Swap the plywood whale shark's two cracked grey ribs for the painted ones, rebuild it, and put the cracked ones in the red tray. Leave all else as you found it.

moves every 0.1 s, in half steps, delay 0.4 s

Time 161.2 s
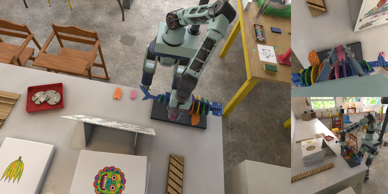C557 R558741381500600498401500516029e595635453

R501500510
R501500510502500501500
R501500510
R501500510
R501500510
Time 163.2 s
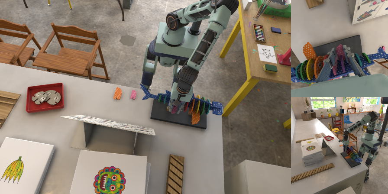C557 R560741391499600497401499517029e596628461

hold
R500498500500500500511
hold
R500500500
hold
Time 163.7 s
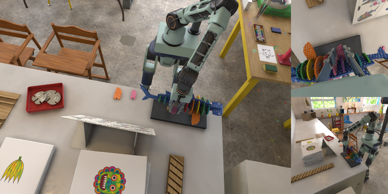C557 R560741390499600499401499517029e596629459

R500494500
R500482500
R496460503e500486516
R487436507e494476524
R469418515e482466533
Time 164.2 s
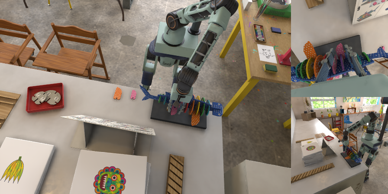C557 R560741390499600499401499517040e596629459

R446416527e469462535
R427424537e461462533
R417438543e459466528
R410452547502498501516e458472522
R404462550e458478518
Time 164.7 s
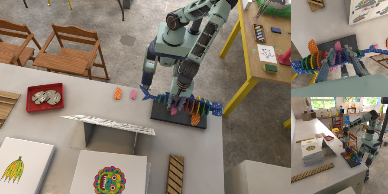C557 R557727392499600498401499517040e594624465

R401472551e458482509
R400482550e459486505
R399492551e458492497
R400502552e459498491
R399514551502500501500e457504483
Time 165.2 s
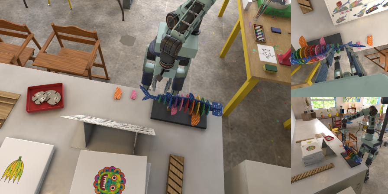C557 R534711405499600499401500516051e583615473

R402528549e457510474
R408546547502498501500e458516465
R420564541e456522460
R431580535e456528455
R443592528e457534454
